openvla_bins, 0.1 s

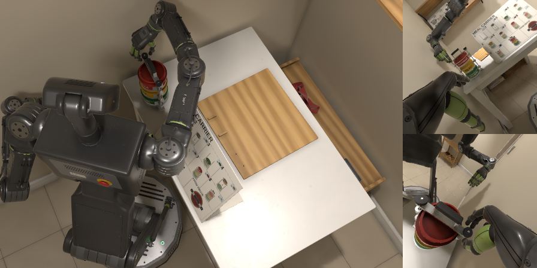R -226 -317 1675, -5 39 92, -88 41 -22, 32, tips 15 23 124, 24 70 126, 6 70 125, -10 40 66, -21 39 59. L -518 -85 1652, 31 25 92, -87 45 18, 96, tips 15 12 123, 21 -106 124, 4 -106 125, -13 -107 122, -28 -104 102. Base. Camera 1650, 4 -39 -92

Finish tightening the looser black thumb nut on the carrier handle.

128 128 128 128 128 128 84 128 128 128 128 128 128 128 128 128 128 128 128 128 128 128 128 128 128 128 128 128 255 128 128 128 128 128 128 128 128 128 128 128 128 128 128 128 128 128 128
